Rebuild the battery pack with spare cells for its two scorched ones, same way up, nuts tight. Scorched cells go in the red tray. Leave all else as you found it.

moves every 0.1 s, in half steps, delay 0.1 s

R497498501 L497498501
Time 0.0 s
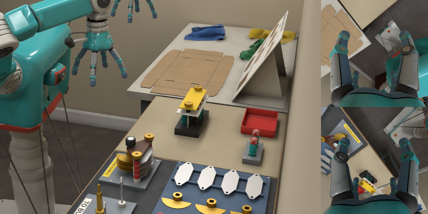C526 R458626566500600500514500599126t500427623i572500623m500572623r428500623e401587523 L480606654500600500488500401126t500573623i573500623m500427623r427500623e444569715

B500500498
B501500491
B502500482
B503500472
R497496498 L497496498 B504499463
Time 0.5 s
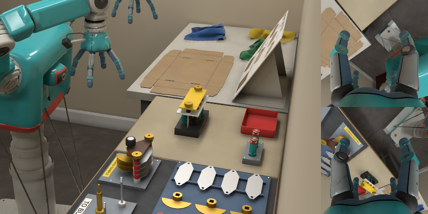C526 R456626564500600500517500599126t500427623i572500623m500572623r428500623e399587523 L481606651500600500485500401126t500573623i573500623m500427623r427500623e446569713

B504497456
B505496450
B506494444
B507492440
R498498499 L499498497 B508490437
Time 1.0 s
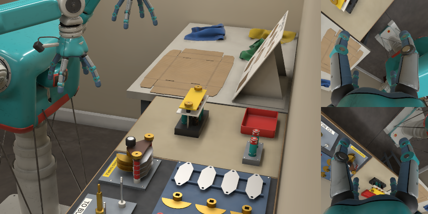C526 R440626551501600500536500593126t500427623i572500623m500572623r428500623e378587522 L481606632500600500466500406126t500573623i573500623m500427623r427500623e459569701

B508488436
B508486436
B509483431
B510481430
B510478433
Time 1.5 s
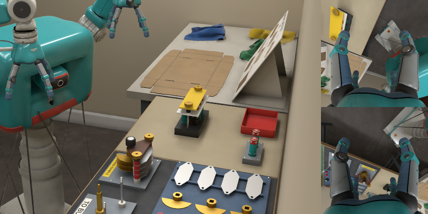C526 R413625538501600500561500579126t500427623i572500623m500572623r428500623e346587528 L476606603500600500440500420126t500573623i573500623m500427623r427500623e474569676

R500498500 B511476436
B512473438
B513471442
B513469444
B512467450
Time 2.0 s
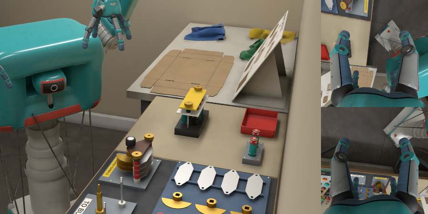C526 R383626532500600500582500557126t500427623i572500623m500572623r428500623e316587543 L463606576500600500419500442126t500573623i573500623m500427623r427500623e483569646

B511464457
B510463462
B509461469
B508459476
B506457484
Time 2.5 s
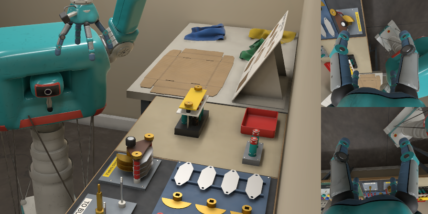C526 R362626533500600500593500537126t500427623i572500623m500572623r428500623e298587560 L450606558500600500408500461126t500573623i573500623m500427623r427500623e484569620

R501498498 B504456492
R502498501 B503455500
B502454505
B501454510
B501454516
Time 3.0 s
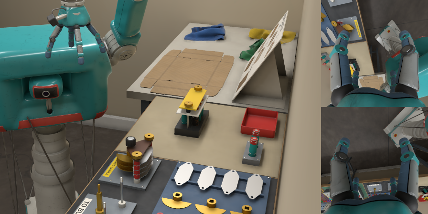C526 R357626533500600500595500532126t500427623i572500623m500572623r428500623e294587565 L446606552500600500406500467126t500573623i573500623m500427623r427500623e484569611

L501498503 B503454522
R499496502 B507455532
B510455548
R504498498 L503498499 B512456565
L503498502 B514457576
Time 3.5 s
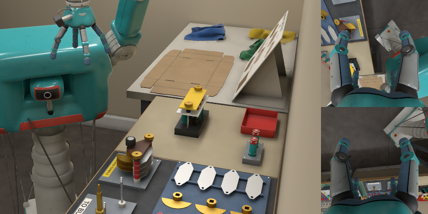C526 R363626527500600500593500536126t500427623i572500623m500572623r428500623e297587558 L451606551500600500407500462126t500573623i573500623m500427623r427500623e486569611

R502498501 B516460583
L503500499 B518462590
B521464596
R502498501 B522467601
R503498499500498500500 L502498501 B524470605
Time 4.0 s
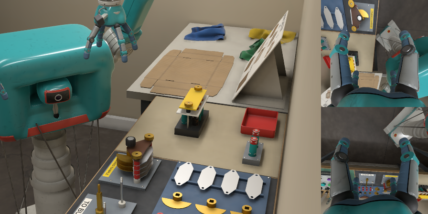C526 R391626514500600500583500555126t500427623i572500623m500572623r428500623e319587531 L472606556500600500418500443126t500573623i573500623m500427623r427500623e493569621

B526473608
R502498501 B527477610
B528480612
B529483610
B529486609
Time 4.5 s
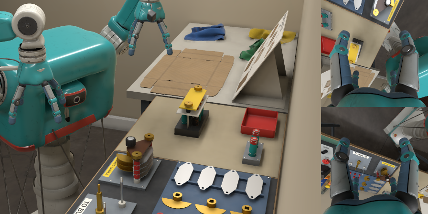C526 R433626505501600500563500578126t500427623i572500623m500572623r428500623e358587500 L497606569500600500438500422126t500573623i573500623m500427623r427500623e498569638

L500498500500498500500 B530489610
B530492608
B529495603
L502498501 B527498597
B526501585
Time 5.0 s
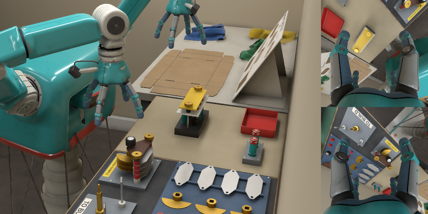C526 R477626509500600500536500593126t500427623i572500623m500572623r428500623e407587482 L519606590500600500465500406126t500573623i573500623m500427623r427500623e499569655

B524503571
B521506559
L497496498500502500500 B519508546
R497498501500502500500 B516510530
B512511516
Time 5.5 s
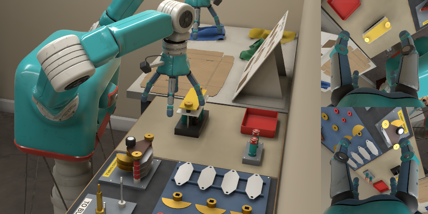C526 R512626522500600500512500599126t500427623i572500623m500572623r428500623e453587478 L532606611500600500489500401126t500573623i573500623m500427623r427500623e495569670

L497498498 B508512508
R492494498 L494496499 B505513503
hold
hold
hold
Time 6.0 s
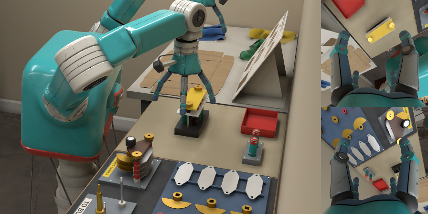C526 R516626523500600500510500600126t500427623i572500623m500572623r428500623e461587478 L535606612500600500492500400126t500573623i573500623m500427623r427500623e496569671

hold
hold
R499498502t500501500i499500500m500499500r501500500 Lt500499500i499500500m500501500r501500500 B500500500
R500500512t500509500i491500500m500491500r509500500 L498508503500496500500t500491500i491500500m500509500r509500500
R498504527t500512500i488500500m500488500r512500500 L496518507500490500500t500488500i488500500m500512500r512500500
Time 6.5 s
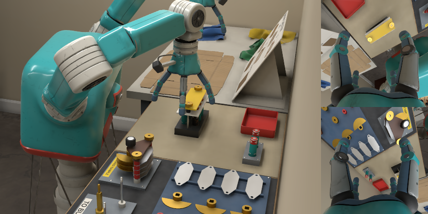C526 R516626524500600500510500600126t500428623i572500623m500572623r428500623e461587478 L534607612500600500492500400126t500572623i572500623m500428623r428500623e496569671

R506514550500498500500t500511500i489500500m500489500r511500500 L502536508500486500500t500489500i489500500m500511500r511500500
R511522569500496500500t500508499i490500499m500490499r510500499 L503548511500482500500t500492500i489500500m500511500r511500500
R513526586500496500500t500506500i489500500m500489500r511500500 L499550513500478500500t500494500i489500500m500511500r511500500
R512528595500496500500t500505500i489500500m500489500r511500500 L497550512500478500500t500495500i489500500m500511500r511500500
R513530598500496500500t500506500i488500500m500488500r512500500e552474562 L500552512500480500500t500495500i489500500m500511500r511500500
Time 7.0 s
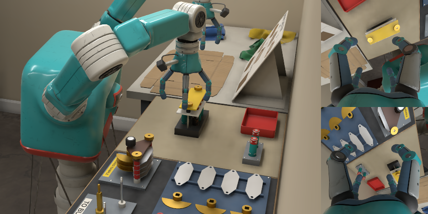C526 R518631541500600500507500600097t500444623i554500623m500554623r446500623e469583485 L534618615500600500508500400097t500556624i554500624m500446624r446500624e497570676

R513528598500496500500t500507500i489500500m500489500r511500500e549476567 L502552513500480500500t500494500i489500500m500511500r511500500
R512528599501494498500t500508500i489500500m500489500r511500500e551482571 L499550513500478500500t500492500i489500500m500511500r511500500e498500511
R513528598t500508500i488500500m500488500r512500500 L499550513500478500500t500491500i488500500m500512500r512500500
R513530598500496500500t500508500i488500500m500488500r512500500 L498550511501478498500t500491500i488500500m500512500r512500500
R511530597500496500500t500509500i488500500m500488500r512500500 L500552512500478500500t500492500i488500500m500512500r512500500
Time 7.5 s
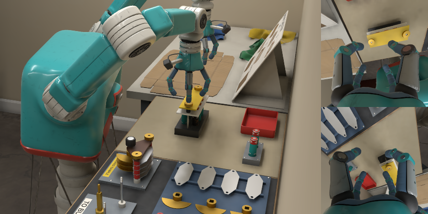C526 R522640567500600500503500600070t500454623i538500624m500538624r462500624e483578504 L535633618500600500528500404070t500546624i538500624m500462624r462500624e498571679

R511526589501496498500t500512500i488500500m500488500r512500500 L500552512498480499500t500489500i487500500m500513500r513500500
R511522578501496498500t500512500i494500500m500494500r506500500 L500550512498480499500t500488500i494500500m500506500r506500500
R506516557t500512500i495500500m500495500r505500500 L499538509500484500500t500487499i494500499m500506499r506500499
R504508537502498501500t500504499i494500498m500494498r506500498 L499526506500488500500t500495499
R500502516t500512496i480500492m500480492r520500492 L498512503t500492497i485500495m500515495r515500495
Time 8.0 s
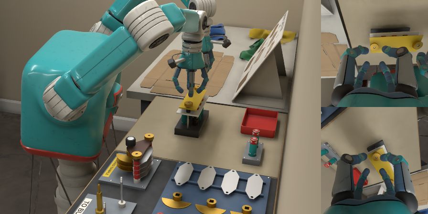C526 R525647588500600499500501600041t500471623i526500624m500526624r474500624e494579523 L535646621500600500544500410041t500529623i526500623m500474623r474500623e500573681

Rt500504499i498500499m500498499r502500499 Lt500497500i499500500m500501500r501500500
R498498499t500512496i487500494m500487494r513500494 Lt500497501
Rt500498502i509500504m500509504r491500504 Lt500498501
Rt500498502i508500503m500508503r492500503 Lt500492497i488500495m500512495r512500495
Lt500499500i501500500m500499500r499500500
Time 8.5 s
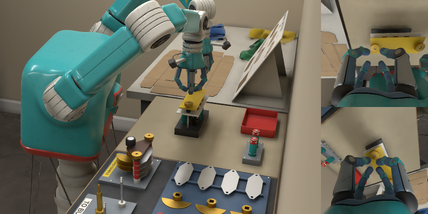C526 R525647589500600500499500600024t500479621i516500621m500516621r484500621e495580525 L535647621500600500545500411034t500524623i523500623m500477623r477500623e500573681

Rt500499501 Lm500497501r497500501
hold
R497496501 L498496499
R497494501 L497494498i502500501
hold
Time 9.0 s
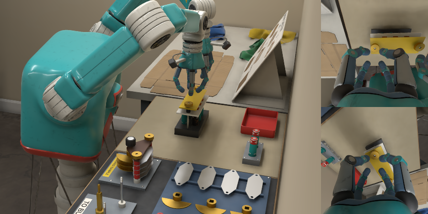C526 R525647589499600500499500600034t500476623i524500623m500524623r476500623e494580525 L535647621500600500545500411034t500524623i523500623m500477623r477500623e500573681

hold
hold
R497508498498504499500 L500510500500492500500
R495520497498508499500 L498524499500484500500e501500487
R494534499500510500500 L498540499500480500500
R494542499500508500500t500504500i496500500m500496500r504500500 L498546499500480500500t500496500i496500500m500504500r504500500
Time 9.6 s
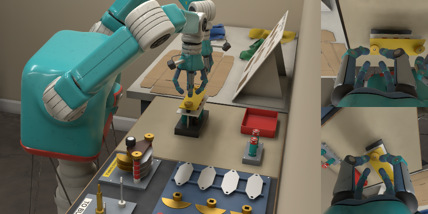C526 R525649588500600499502501600034t500476623i524500623m500524623r476500623e495580525 L535649621500600500550500414034t500524623i524500623m500476623r476500623e500573680

R497538498500506500500t500505500 L498542499500486500500t500495500i495500500m500505500r505500500
R498526499t500505500i495500500m500495500r505500500 L498530499i495500500m500505500r505500500
R497512501t500505500i495500500m500495500r505500500 L498514499t500495500i494500500m500505500r505500500
Rt500505500i495500500m500495500r505500500 Lt500495500i499500500m500505500r505500500
Rt500503500i495500500m500495500r499500500 Lt500501500m500505500r505500500
